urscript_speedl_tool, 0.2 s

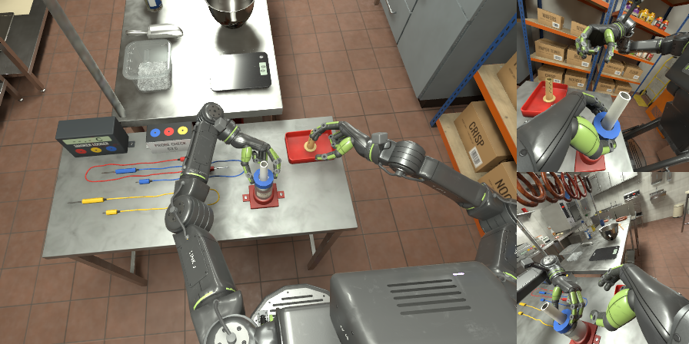R 148 762 448, -82 56 -7, -9 -1 100, 47, tips 15 16 124, 24 77 125, 6 77 125, -10 40 66, -21 39 60. L 3 851 402, 21 57 -79, -96 0 -27, 50, tips 15 -14 125, 24 -79 126, 7 -79 125, -10 -43 56, -22 -42 51. Base. Camera 995, -1 90 44, 100 1 0

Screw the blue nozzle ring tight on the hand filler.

speedl(in_tool([0.000, 0.000, 0.000, 0.00, 0.00, 0.00]), a=5) # right
rq_move(130) # right
set_thumb([0.000, 0.000, 0.000]) # right
set_index([0.000, 0.000, 0.000]) # right
set_middle([0.000, 0.000, 0.000]) # right
set_ring([0.000, 0.000, 0.000]) # right
set_little([0.000, 0.000, 0.000]) # right
speedl(in_tool([0.002, 0.000, 0.003, 0.04, 0.00, -0.03]), a=5) # left
rq_move(161) # left
set_thumb([-0.016, 0.157, 0.060]) # left
set_index([0.007, -0.083, 0.020]) # left
set_middle([0.003, -0.080, 0.029]) # left
set_ring([0.000, 0.000, 0.000]) # left
set_little([0.000, 0.000, 0.000]) # left
set_base([0.000, 0.000, 0.00])
